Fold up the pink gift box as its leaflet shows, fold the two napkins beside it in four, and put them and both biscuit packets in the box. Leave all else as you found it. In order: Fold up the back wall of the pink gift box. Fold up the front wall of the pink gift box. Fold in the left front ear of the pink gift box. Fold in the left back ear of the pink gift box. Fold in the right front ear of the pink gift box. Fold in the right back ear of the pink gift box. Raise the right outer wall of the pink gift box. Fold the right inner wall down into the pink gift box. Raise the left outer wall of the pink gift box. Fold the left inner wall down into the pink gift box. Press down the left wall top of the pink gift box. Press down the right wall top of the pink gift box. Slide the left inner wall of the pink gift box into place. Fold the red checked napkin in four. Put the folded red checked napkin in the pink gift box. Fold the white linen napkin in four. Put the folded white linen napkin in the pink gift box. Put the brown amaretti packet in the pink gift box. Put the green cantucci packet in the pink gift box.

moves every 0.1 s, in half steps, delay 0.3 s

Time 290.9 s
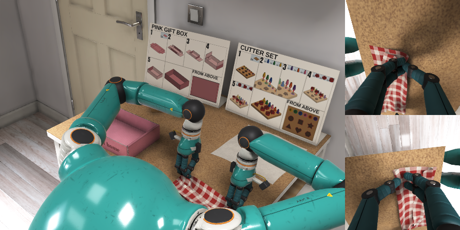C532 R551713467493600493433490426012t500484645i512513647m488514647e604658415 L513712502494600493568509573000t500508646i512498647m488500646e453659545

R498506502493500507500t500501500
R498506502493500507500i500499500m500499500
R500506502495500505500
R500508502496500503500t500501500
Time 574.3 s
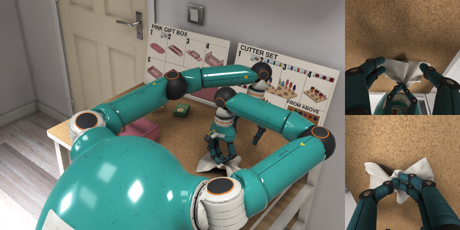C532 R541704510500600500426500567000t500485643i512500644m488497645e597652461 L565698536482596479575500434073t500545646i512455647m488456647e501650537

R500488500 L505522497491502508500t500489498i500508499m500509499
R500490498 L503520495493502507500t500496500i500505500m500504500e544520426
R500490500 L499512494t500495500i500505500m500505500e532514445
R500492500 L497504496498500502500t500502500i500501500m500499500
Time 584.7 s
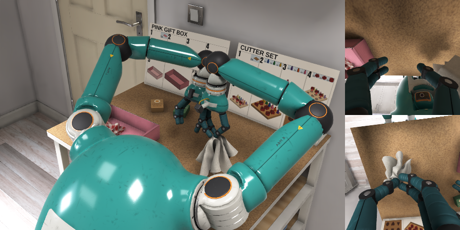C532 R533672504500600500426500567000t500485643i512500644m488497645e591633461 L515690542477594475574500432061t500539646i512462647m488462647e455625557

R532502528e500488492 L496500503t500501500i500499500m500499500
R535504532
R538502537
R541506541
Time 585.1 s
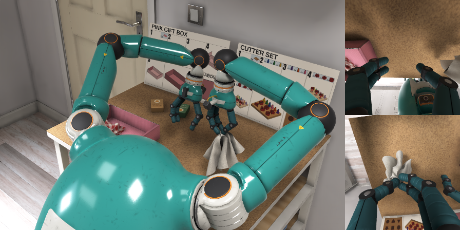C532 R539673509500600500426500567000t500485643i512500644m488497645e592632459 L512689544480596478574500432060t500539645i512462646m488462647e449624558

R541506543
R541508543
R538510539502500498500
R529512531
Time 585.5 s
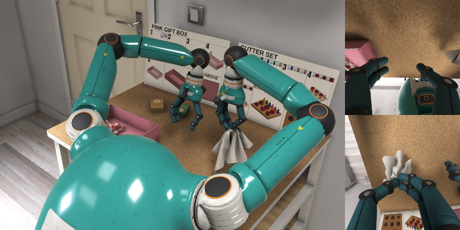C532 R548674518499600500426500567000t500485643i512500644m488497645e592634460 L512689544480596478574500432060t500539645i512462647m488462647e449624558

R518514521
R505522507
R493530493
R484536483e511512492
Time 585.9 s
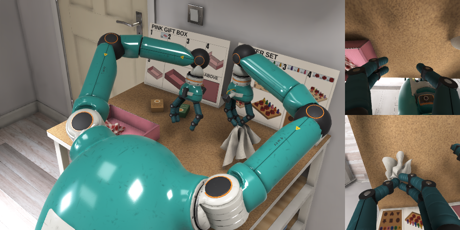C532 R555676525500600500426500567000t500485643i512500644m488497645e591636463 L512689544480596478574500432060t500539645i512462647m488462647e449624558

R481540477e512512489
R478538474e511512492
R475532474e509508492
R474524473e507510495
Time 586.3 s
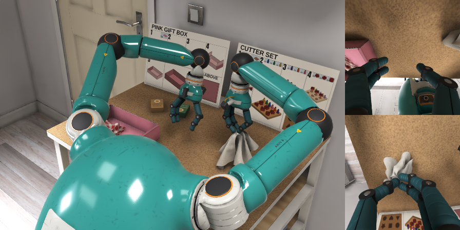C532 R553683524500600500426500567000t500485643i512500644m488497645e593639462 L512689544480595478574500432060t500539645i512462647m488462647e449624558

R474522473e509510492
R476516474 L500500500
R476512474
R476510474
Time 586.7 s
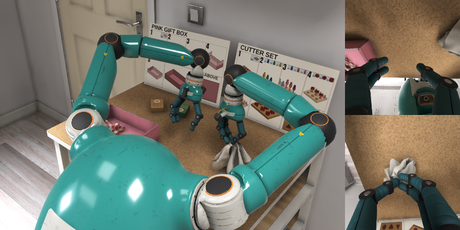C532 R548690518501600500426500567000t500485643i512500644m488497645e595641461 L512689544480595478574500432060t500539645i512462647m488462647e449624558

R477510476
R479508478498500502500
R480506480
R482506481
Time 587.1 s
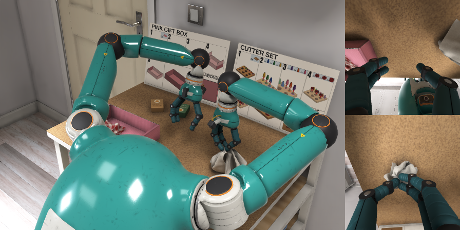C532 R543692512501600501426500567000t500485643i512500644m488497645e596642460 L512689544480596478574500432060t500539645i512462647m488462647e449624558

R482506481
R482504481
R484502483
R484502483
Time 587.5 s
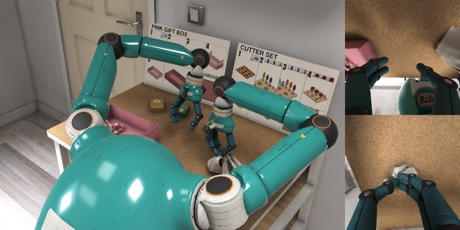C532 R539694508500600500426500567000t500485643i512500644m488497645e596643460 L512689544480596478574500432060t500539645i512462647m488462647e449624558

R485502485
R485500485
R487500486e494488501
R492500491e496492501
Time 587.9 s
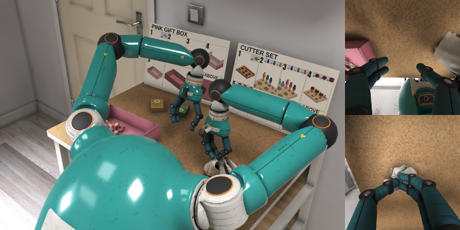C532 R535695504500600500426500567000t500485643i512500644m488497645e596643460 L512689544480596478574500432060t500539645i512462647m488462647e449624558

hold
R500500500
hold
hold
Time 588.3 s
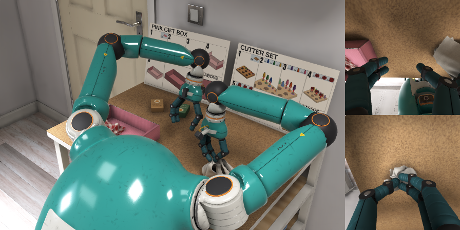C532 R533694501500600500426500567000t500485643i512500644m488497645e595641460 L512689544480596478574500432060t500539645i512462647m488462647e449624558

hold
R497506496
R493512493
R490516490
R489518486
R487522484
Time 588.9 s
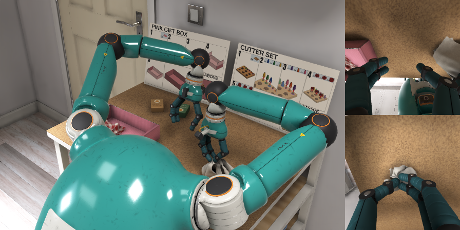C532 R533695501500600500426500567000t500485643i512500644m488497645e595642460 L512689544480596478574500432060t500539645i512462647m488462647e449624558

R485524485
R485528485
R484532483
R484534481
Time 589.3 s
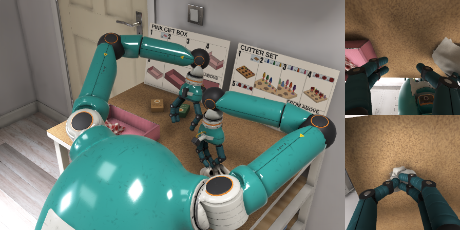C532 R530699498500600500426500567000t500485643i512500644m488497645e595643461 L512689544480596478574500432060t500539645i512462647m488462647e449624558

R482534481
R485532485
R487528486
R489526488
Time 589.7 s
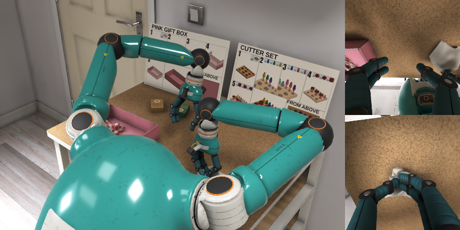C532 R527706495500600500426500567000t500485643i512500644m488497645e595647463 L512689544480596478574500432060t500539645i512462647m488462647e449624558

R492522489
R494518491
R495516493e495504505
R495510497t500509497i500499499m500496497e498498502
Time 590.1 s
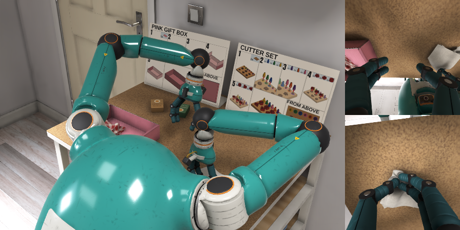C532 R524712492500600500426500567000t500485643i512500644m488497645e594651465 L512689544480596478574500432060t500539645i512462647m488462647e449624558

Rt500504500i500507501m500508500
Rt500500502i500513503m500516502
Rt500498502i500513503m500516502
Rt500497502
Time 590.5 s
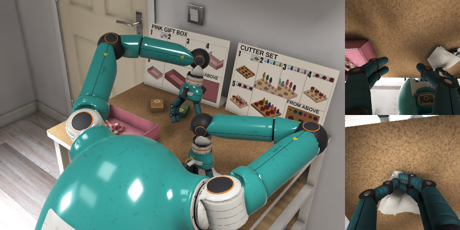C532 R523716490500600500426500567000t500485643i512500644m488497645e593652466 L512689544480596478574500432060t500539645i512462647m488462647e449624558

Rt500496501i500506501m500508501
R500498500t500495500i500505500m500505500
Rt500496500
R500496500t500494500i500506500m500506500
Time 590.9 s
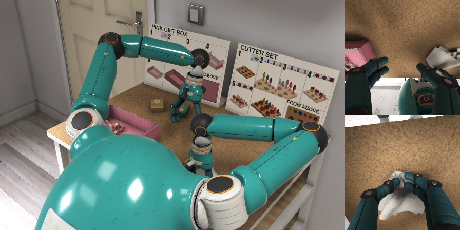C532 R523716490500600500426500567011t500485645i512513646m488513646e593652466 L512689544480595478574500432060t500539645i512462647m488462647e449624558

R500496500t500496500i500504500m500504500
R500492500t500494500i500507500m500507500
R500488500i500505500
R502480500
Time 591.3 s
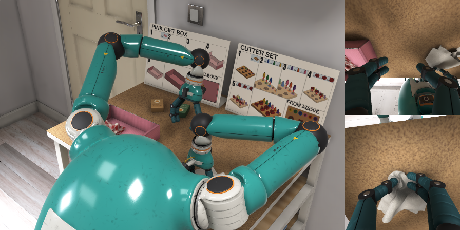C532 R523715490500600500426500567021t500480645i512518647m488518647e593651466 L512689544480596478574500432060t500539645i512462647m488462647e449624558

R502472500t500498500i500502500m500502500
R504466499
R504468499i500501500m500501500
R504472497t500499500
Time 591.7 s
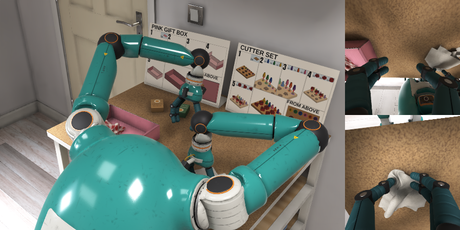C532 R523712490500600500426500567033t500475645i512525647m488524647e594650465 L512689544480596478574500432060t500539645i512462647m488462647e449624558

R504480497500496500500
R505484497500490500500
R507488496500484500500
R507492496500480500500
